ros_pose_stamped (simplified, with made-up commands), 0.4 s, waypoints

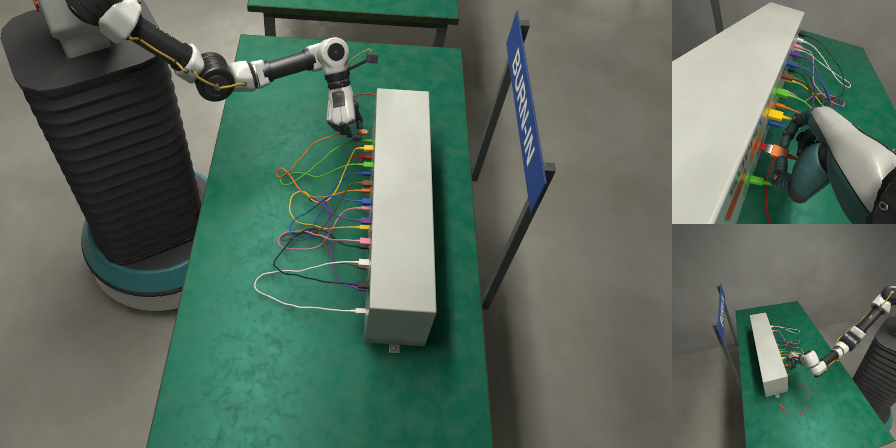R 529 -478 106, 33 -24 -91, -60 -80 -1, 4, tips 18 32 107, 21 58 109, 6 45 62, -10 43 55, -22 42 50. Base. Camera -98 -1458 1344, 29 50 -82, 89 -46 3
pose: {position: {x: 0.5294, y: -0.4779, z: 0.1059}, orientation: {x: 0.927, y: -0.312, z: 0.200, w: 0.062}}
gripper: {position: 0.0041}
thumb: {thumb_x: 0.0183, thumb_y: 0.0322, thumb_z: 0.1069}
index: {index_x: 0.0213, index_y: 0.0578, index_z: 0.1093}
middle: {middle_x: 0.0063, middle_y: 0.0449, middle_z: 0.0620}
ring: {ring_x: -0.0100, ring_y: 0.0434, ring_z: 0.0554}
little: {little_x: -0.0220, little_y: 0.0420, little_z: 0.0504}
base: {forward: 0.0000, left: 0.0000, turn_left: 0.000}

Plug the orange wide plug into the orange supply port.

pose: {position: {x: 0.5393, y: -0.4835, z: 0.1074}, orientation: {x: 0.918, y: -0.325, z: 0.219, w: 0.068}}
gripper: {position: 0.0000}
thumb: {thumb_x: 0.0197, thumb_y: 0.0383, thumb_z: 0.1028}
index: {index_x: 0.0205, index_y: 0.0450, index_z: 0.1012}
middle: {middle_x: 0.0062, middle_y: 0.0448, middle_z: 0.0620}
ring: {ring_x: -0.0102, ring_y: 0.0432, ring_z: 0.0556}
little: {little_x: -0.0217, little_y: 0.0420, little_z: 0.0504}
base: {forward: -0.0001, left: 0.0000, turn_left: 0.000}
